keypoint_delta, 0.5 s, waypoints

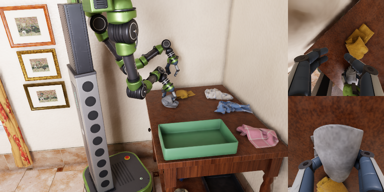R 155 758 1453, 10 99 -6, -85 11 51, 10, tips 0 -11 140, 12 16 143, -12 16 143. L 194 610 1652, -2 99 11, 75 8 -65, 40, tips 0 29 146, 12 -28 147, -12 -28 146. Base. Camera 1542, -2 43 90, 100 5 0

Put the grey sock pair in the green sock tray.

R499488499492500505510498494t500506499i500492499m500492499 L500500500497500503503500497t500500500i500500500m500500500 B500500500
